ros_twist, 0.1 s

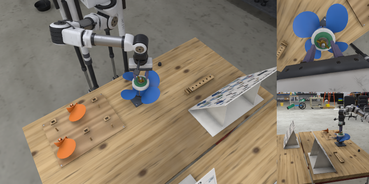R 653 -46 177, 0 0 -100, -55 -84 -1, 50. Base. Camera 1177 -411 952, -48 32 -82, 57 82 -1

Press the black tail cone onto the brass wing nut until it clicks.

twist: {linear: {x: -0.020, y: 0.034, z: 0.089}, angular: {x: 0.00, y: 0.00, z: 0.00}}
gripper: {position: 0.050}
cmd_vel: {linear: {x: 0.000, y: 0.000}, angular: {z: 0.00}}
